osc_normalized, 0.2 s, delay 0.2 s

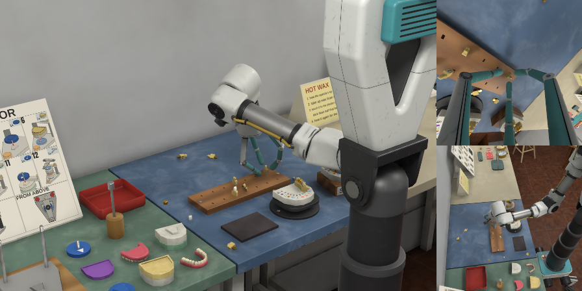R 550 -181 37, 14 -38 -92, 15 -91 40, 30, tips 0 -23 200, 17 10 199, -18 10 199. Base. Camera -753 878 869, 74 -52 -42, -58 -82 -1

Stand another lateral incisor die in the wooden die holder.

[-0.004, -0.002, -0.009, 0.156, 0.152, 0.473, 0.56, 0.000, 0.018, -0.001, 0.000, 0.000, 0.000, 0.000, 0.000, 0.000, 0.000, 0.000, 0.000]
